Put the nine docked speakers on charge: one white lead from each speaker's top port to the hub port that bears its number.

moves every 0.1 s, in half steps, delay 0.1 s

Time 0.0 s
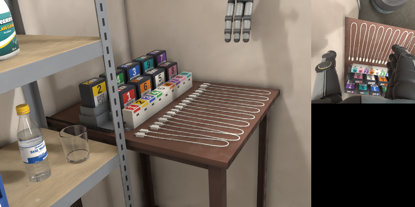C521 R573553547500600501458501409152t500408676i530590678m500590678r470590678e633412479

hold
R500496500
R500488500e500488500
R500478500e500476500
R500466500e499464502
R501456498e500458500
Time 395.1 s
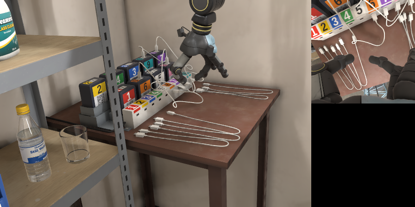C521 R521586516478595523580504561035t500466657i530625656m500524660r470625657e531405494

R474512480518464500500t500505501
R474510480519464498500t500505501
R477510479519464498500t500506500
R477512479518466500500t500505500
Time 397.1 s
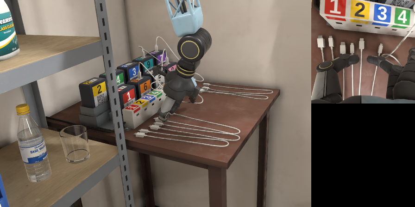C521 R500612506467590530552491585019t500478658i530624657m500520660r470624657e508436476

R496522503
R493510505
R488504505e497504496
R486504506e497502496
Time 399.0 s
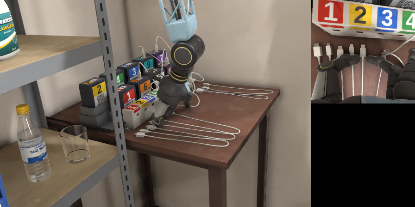C521 R496615507466590529552492585012t500481658i530624657m500517660r470624657e508439477

Rt500503500m500495500
Rt500503501m500495500
Rt500501499m500495497r500499501
Rt500507496i500495505m500486492r500494505
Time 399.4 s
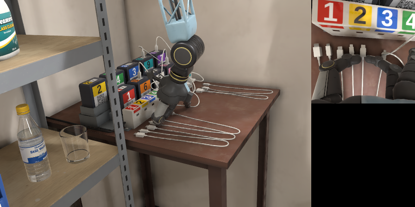C521 R496615508466590529552492585008t500483658i530624657m500515661r470624657e508439477

Rt500512492i500493506m500478486r500493506
Rt500514492i500493506m500476485r500492506
Ri500491507r500492506
Ri500493505r500492506
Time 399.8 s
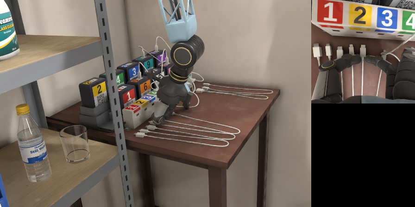C521 R496615508466590529553492585008t500483658i530613666m500514661r470617663e508439476

Rr500492506
Ri500498501m500476484
Rt500515491r500492505
hold
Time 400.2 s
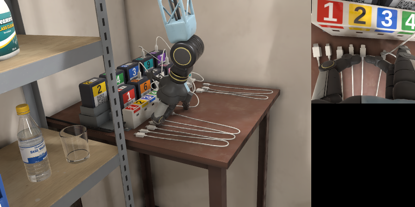C521 R496615508467590530552491585008t500483658i530604673m500514661r470615665e508439475

Rr500492505
hold
hold
Rr500512490
Rm500475484
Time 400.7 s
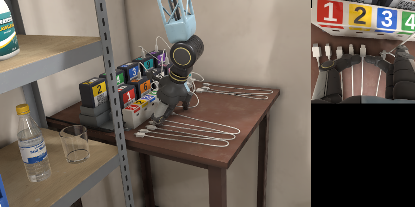C521 R496615508467590530552491585008t500483658i530603674m500514661r470614665e507439475

Rr500512490
Rr500509492
Rr500503497
Rr500501500
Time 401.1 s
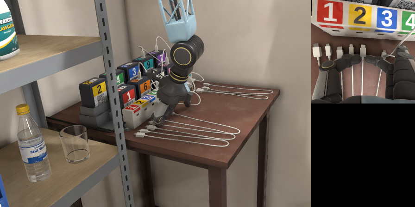C521 R496615508467590530553492585008t500483658i530603674m500514661r470627655e508439476

Rr500498502
hold
hold
hold
R500494500
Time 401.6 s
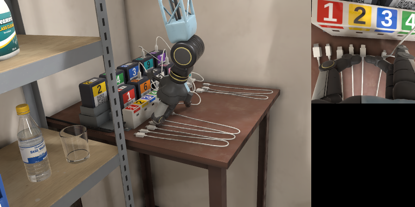C521 R496615508466589529553492585008t500483658i530603674m500514661r470626655e508439476

R498482499499500497500
R497470501495500488500
R496462500487502478500
R493458501481502471500
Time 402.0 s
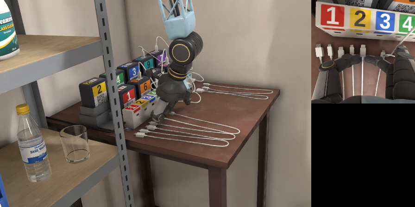C521 R495611508471592527552491585008t500483658i530603674m500514661r470626655e509432476

R492458503481504466500
R489458504479504465500
R487460503479504465500
R486462506479502465500
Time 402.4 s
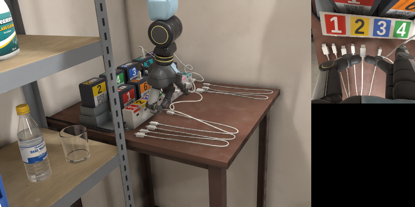C521 R495604508490598517553491585008t500483659i530603674m500514661r470626655e512423477

R479466510479502465500
R473476513483502471500e506512519
R471486517488502479500e505518518
R476492517493500492500e505512516
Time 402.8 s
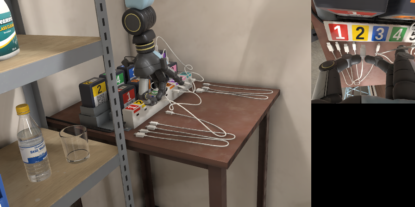C521 R491597509514599503552490585008t500483659i530603674m500514661r470626655e514422480

R478488513498500504500e509496513
R483490512501500512500
R483492512504500515500
R487496509504498513500
